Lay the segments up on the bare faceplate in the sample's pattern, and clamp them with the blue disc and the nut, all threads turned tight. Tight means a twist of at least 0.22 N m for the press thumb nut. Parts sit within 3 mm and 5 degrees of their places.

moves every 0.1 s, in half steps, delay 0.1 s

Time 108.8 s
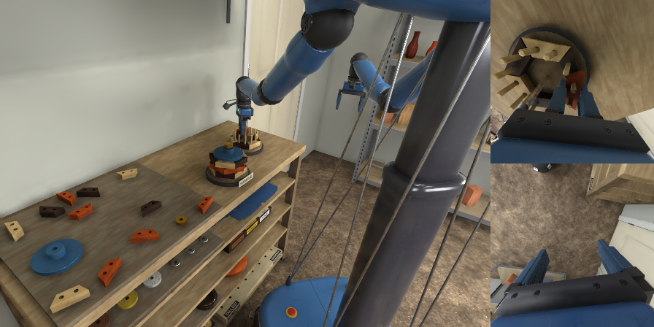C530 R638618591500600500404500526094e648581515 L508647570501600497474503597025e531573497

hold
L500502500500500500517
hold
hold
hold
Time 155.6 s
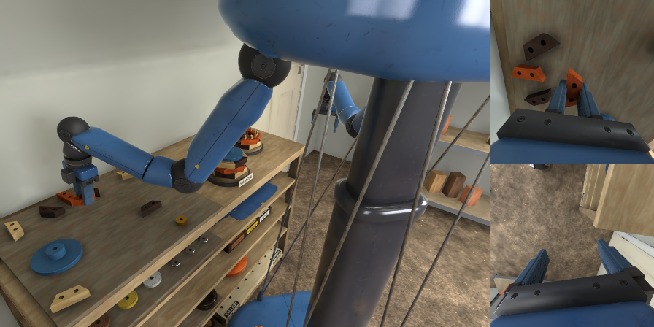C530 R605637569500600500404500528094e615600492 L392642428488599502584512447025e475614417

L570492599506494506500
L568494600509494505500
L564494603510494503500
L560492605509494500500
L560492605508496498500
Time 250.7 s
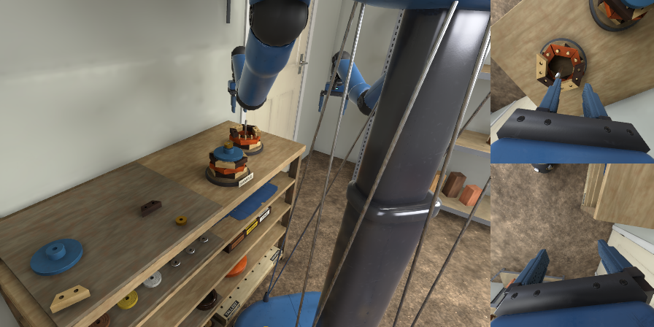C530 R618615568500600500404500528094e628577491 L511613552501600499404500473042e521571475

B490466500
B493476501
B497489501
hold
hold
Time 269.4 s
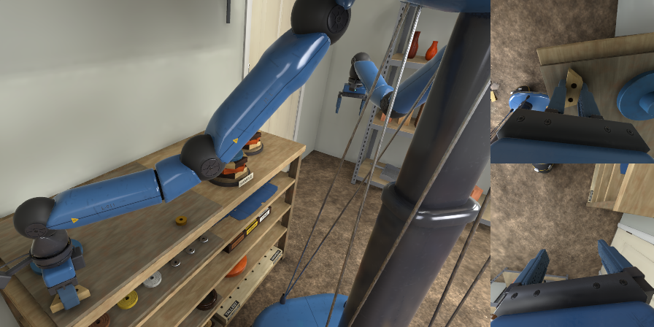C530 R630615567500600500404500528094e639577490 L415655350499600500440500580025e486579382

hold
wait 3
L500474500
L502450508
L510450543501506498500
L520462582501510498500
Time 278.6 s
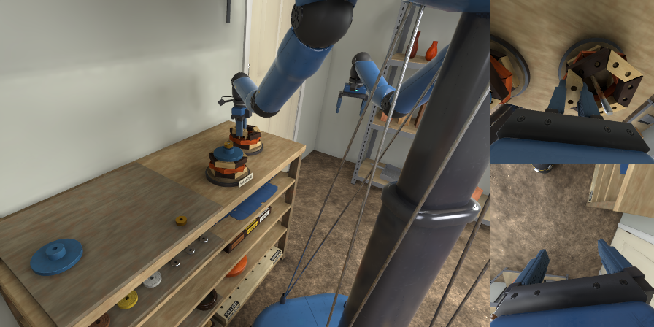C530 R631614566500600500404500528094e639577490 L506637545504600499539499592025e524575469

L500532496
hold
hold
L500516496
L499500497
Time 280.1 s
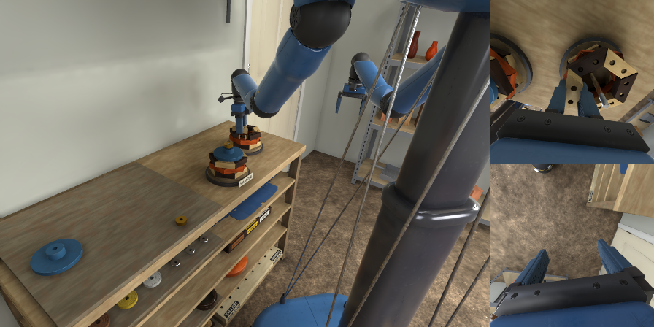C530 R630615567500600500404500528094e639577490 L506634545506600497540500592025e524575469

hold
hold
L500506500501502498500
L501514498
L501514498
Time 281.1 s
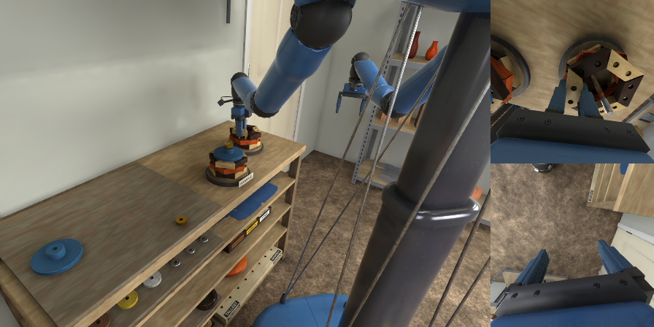C530 R631614566500600500404500528094e639577490 L506637545505600499540499592025e524575469

L499532497
hold
hold
L500516496
L499500497
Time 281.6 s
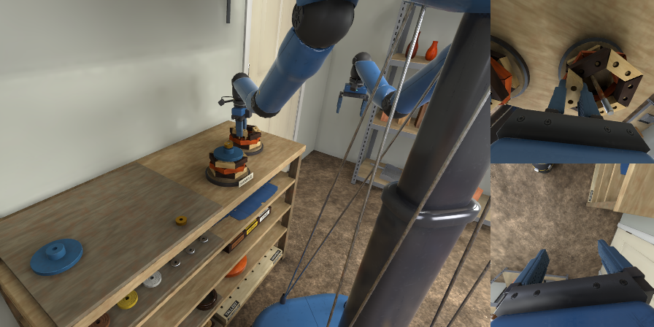C530 R631615566500600500404500528094e639577490 L507637545505600499540499592025e524576469

L501486498
L501474498
L501476498
hold
hold
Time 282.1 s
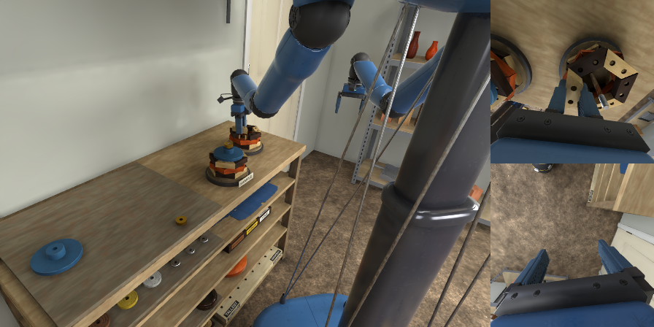C530 R630614567500600500404500528094e639577490 L506634544507600498540500592025e524575469

hold
hold
hold
hold
hold
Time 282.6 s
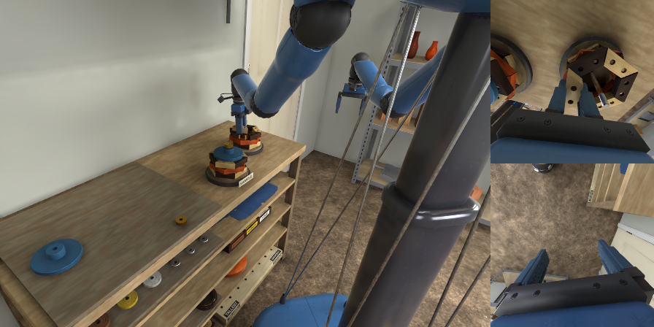C530 R630615567500600500404500528094e639577490 L506634545507600497540500592025e524575469

L501498498
hold
L500504500
L500510500498500499500
L500514500
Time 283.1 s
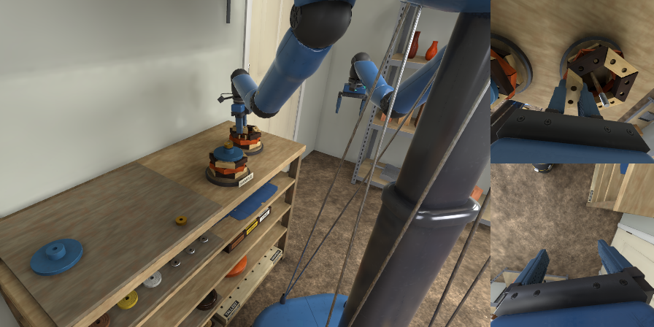C530 R630615567500600500404500528094e639577490 L507634544507600497540500592025e524575469

L500512500
L501514498
L501516498
L499518497
L499528497
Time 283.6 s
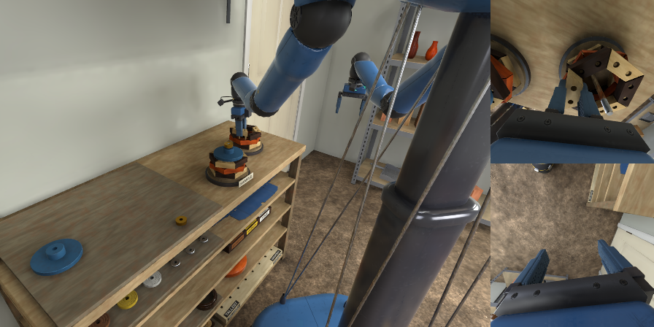C530 R630614566500600500404500528094e639577490 L507637545506600498540500592025e524575469

L500532496
hold
hold
L500514496
L500500496
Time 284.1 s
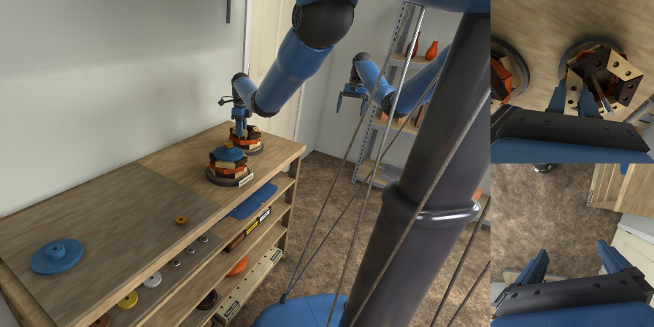C530 R631615566500600500404500528094e639577490 L507637545505600498540499592025e524575469

L499484497
L501474498
L501478498
L502490497
hold
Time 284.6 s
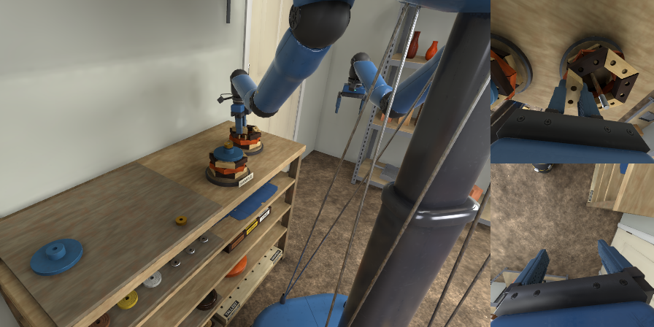C530 R630614567500600500404500528094e639577490 L506633544507600497540500592025e524575469

hold
hold
hold
hold
hold
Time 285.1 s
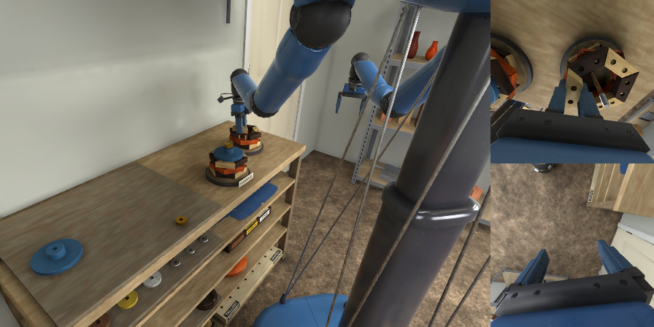C530 R630615567500600500404500528094e639577490 L506634544507600497540500592025e524575469

hold
hold
L499506502
L499512502500498500500
L500514500
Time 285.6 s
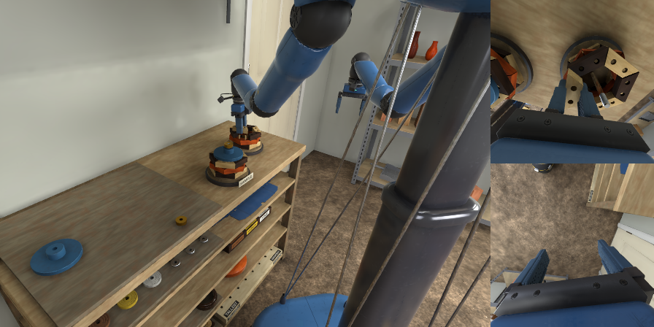C530 R630615567500600500404500528094e639577490 L506635545507600497540500592025e524575469

L501512498
L501514498
L500518500
L501522498
L499530497
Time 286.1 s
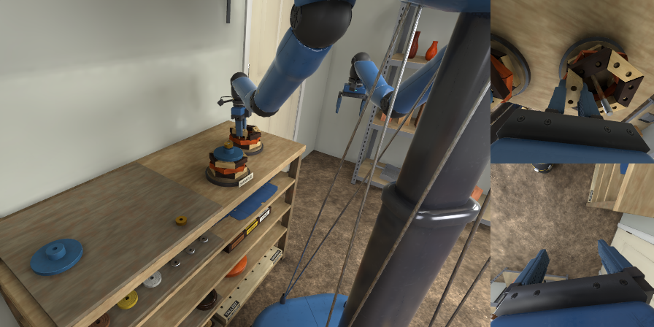C530 R630614566500600500404500528094e639577490 L506637545506600498539500592025e524574470

L499530497
hold
hold
hold
L499514497
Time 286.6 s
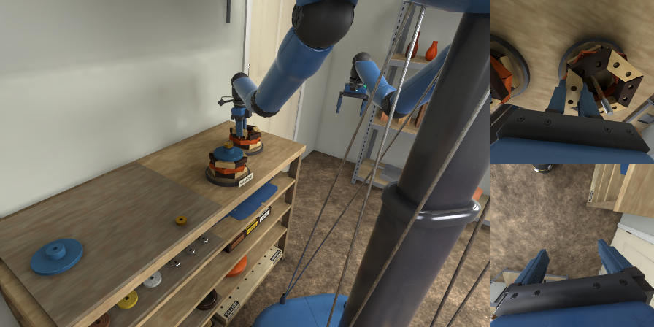C530 R631614566500600500404500528094e639577490 L506637545505600499539499592025e524575469

L501498498
L500484500
L500472500
L501476498
hold
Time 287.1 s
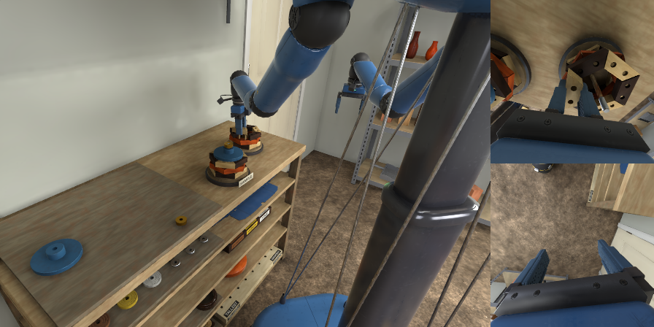C530 R630615567500600500404500528094e639577490 L506634545507600497539500592025e524575470

hold
hold
hold
hold
hold
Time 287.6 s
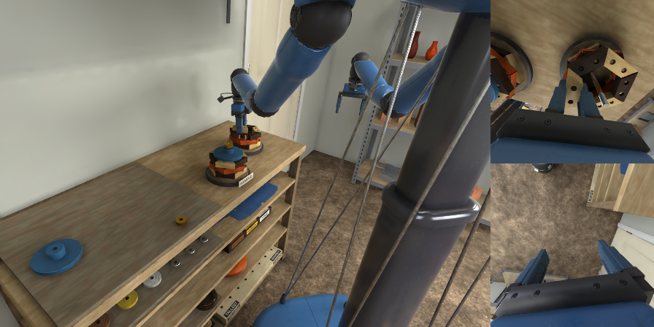C530 R630615567500600500404500528094e639577490 L506634545507600497539500592025e524575469

hold
hold
hold
L504500497501492498500
L507500495501484498500
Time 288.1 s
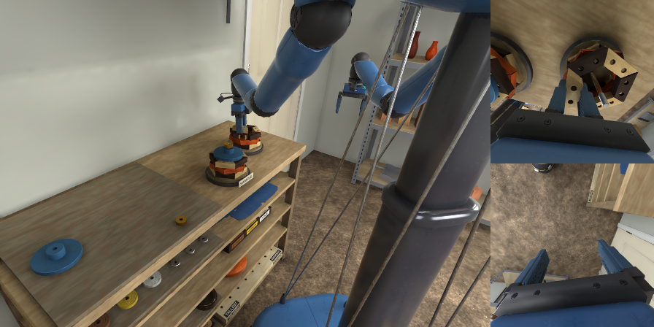C530 R630615567500600500404500528094e639577490 L507633545508600497537500593025e524575469

L509500496500482500500
L508498498500484500500
L504500497500490500500
L501500498
hold
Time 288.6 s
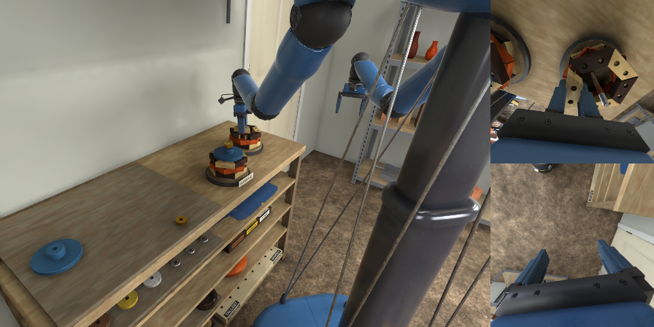C530 R630615567500600500404500528094e639577490 L508634544508600498526500597025e525577468

hold
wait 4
L500508500
L500514500
L500514500
L499514502
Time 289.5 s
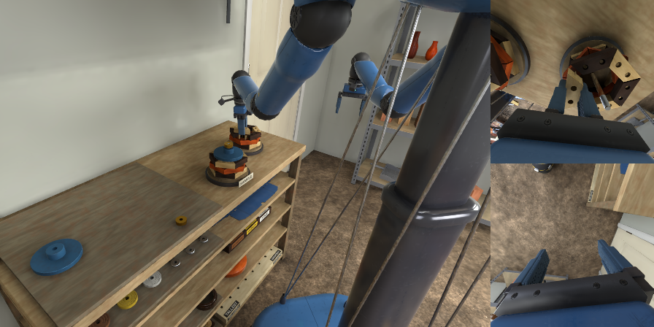C530 R630615567500600500404500528094e639577490 L508636544508600498526500596025e525576468

L500516500
L501516498
L501518498
L499518497
L498510499
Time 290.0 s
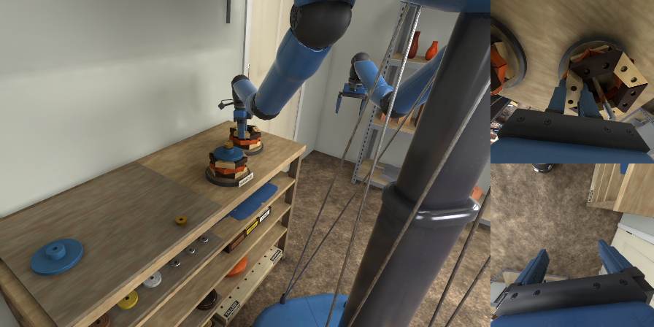C530 R630615567500600500404500528094e639577490 L508641544508600498526500596025e525576468

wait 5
L501498498
hold
hold
L499498497500500500517
hold
hold
hold
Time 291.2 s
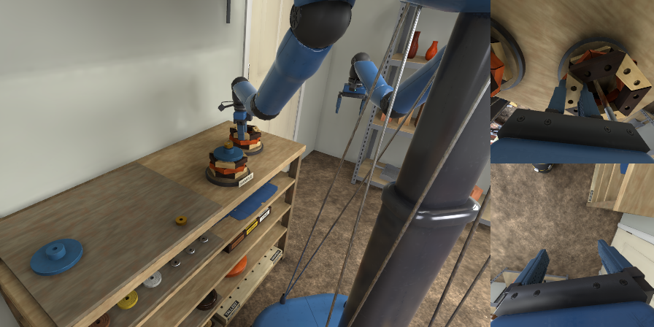C530 R630615567500600500404500528094e639577490 L508641544508600498526499597025e525576468

L501500498
hold
L500494500
L500474500
L501450498
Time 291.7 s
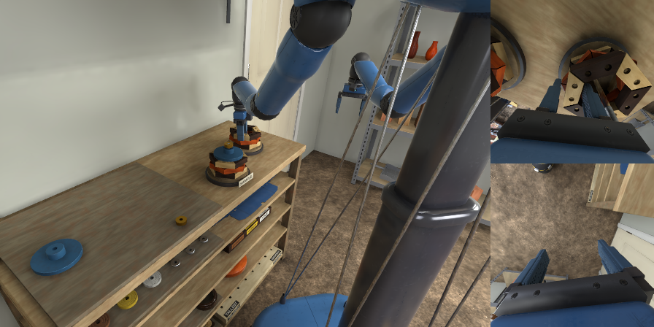C530 R630615567500600500404500528094e639577490 L508639544508600498526500597042e525577467

L499430497
L492420493
L464434475499496502500
L433458453501492503514
L411482438501488503500
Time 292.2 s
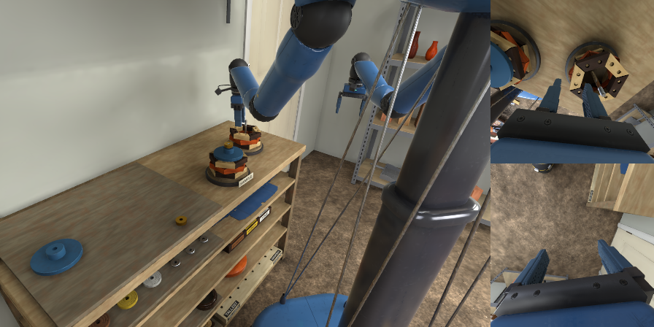C530 R630615567500600500404500528094e639577490 L500622538506600499523499597042e522579464

L400496432500488504500
L401504428500488504500
L405506424500488504500
L411506418500488504500
L418506413500488504500
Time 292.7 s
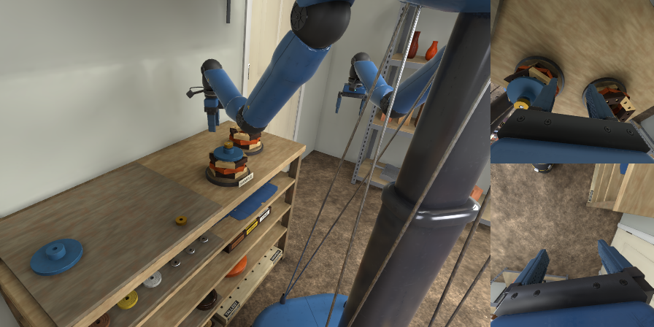C530 R630615567500600500404500528094e639577490 L473622518503600501511499599056e513585452

L423508408500488504500
L425510405500488504500
L430512401499488506500
L435512399499488506500
L441512398498488503500
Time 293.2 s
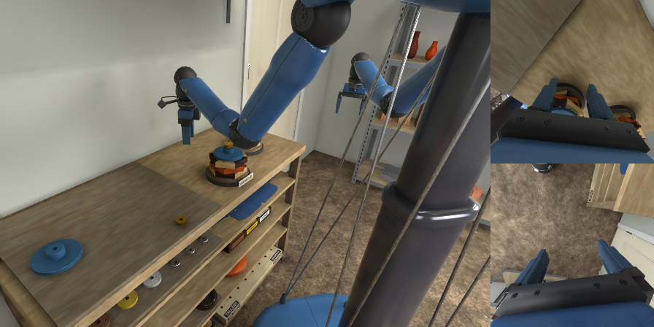C530 R630615567500600500404500528094e639577490 L453625491498600501500499600056e509590438

L443514394498488503500
L443514394500488504500
L443514394500488504500
L444514392497488505500
L444514392497488505500
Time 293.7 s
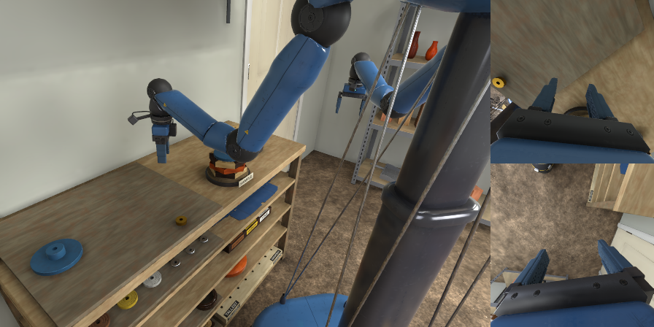C530 R630615567500600500404500528094e639577490 L435630458494600500487500599056e507593425

L444512395500488504500
L444512395500488504500
L444514392497488505500
L443514394497488505500
L443512394497488505500
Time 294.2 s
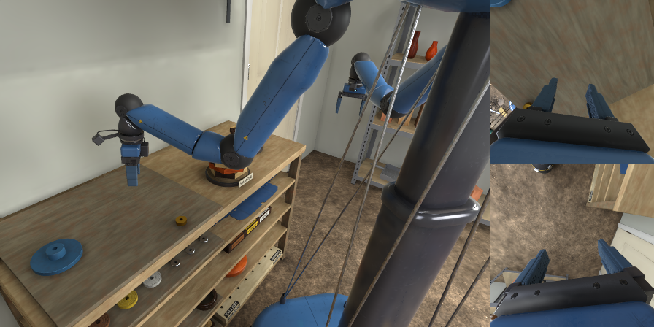C530 R630615567500600500404500528094e639577490 L420633432491600498476500597056e501592416

L444512392497488505500
L445512393498488503500
L443512394500488504500
L443514394499488506500
L444514395497488505500
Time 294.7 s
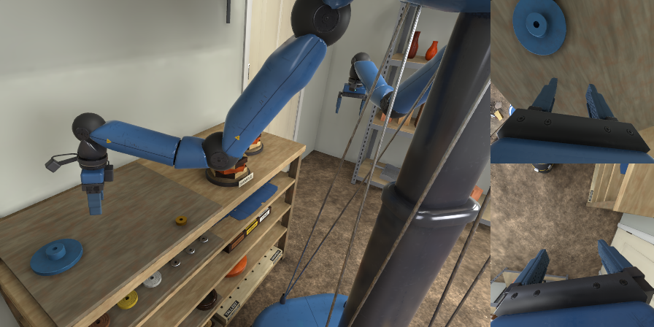C530 R630615567500600500404500528094e639577490 L404637402488599496465499594056e491587406

L446512396497488505500
L447514403497490505500
L461522427498492503500
L475526454
L487516481499498502500
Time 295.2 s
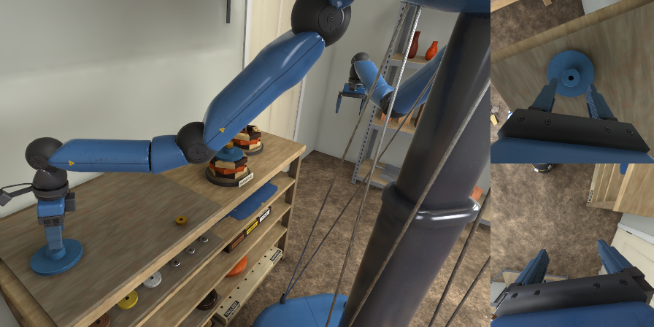C530 R630615566500600500404500528094e639577490 L392643379486599494458500591056e479577396

hold
L501500503
hold
hold
hold
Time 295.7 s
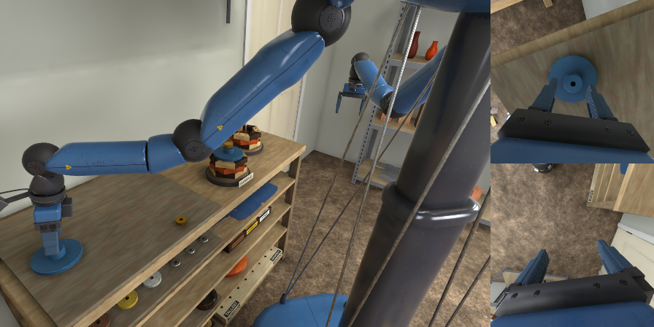C530 R630615567500600500404500528094e639577490 L392643379485599493457500590056e479576396

hold
hold
hold
L499500502
hold
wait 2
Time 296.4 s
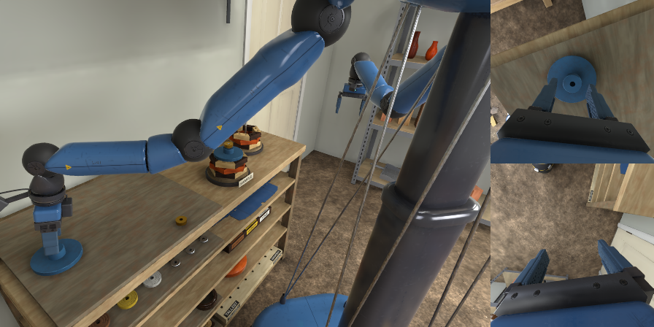C530 R630615567500600500404500528094e639577490 L391644379485599493457500590056e479576396

L497516501
L496534503
L499538502
L500532500499500502500
L500518500
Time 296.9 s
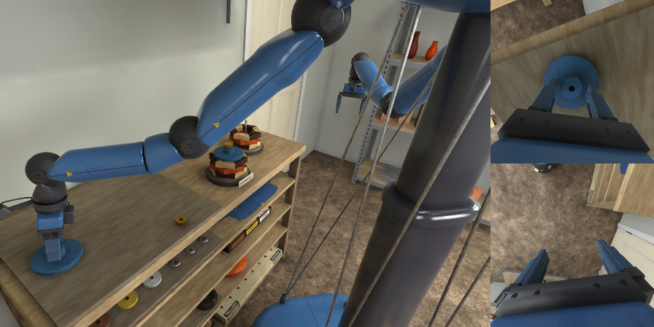C530 R630615567500600500404500528094e639577490 L391651379485599493457500590056e477574396

L500504500
hold
L501500498500500500460
L501500498500500500460
L500498500500500500460
L500500500
L500500500
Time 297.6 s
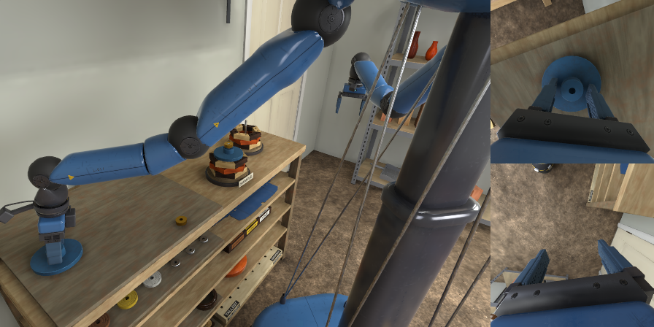C530 R630615567500600500404500528094e639577490 L391652379484599493457500590048e477574396

L500498500500500500460
hold
hold
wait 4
L500474500
L503448504
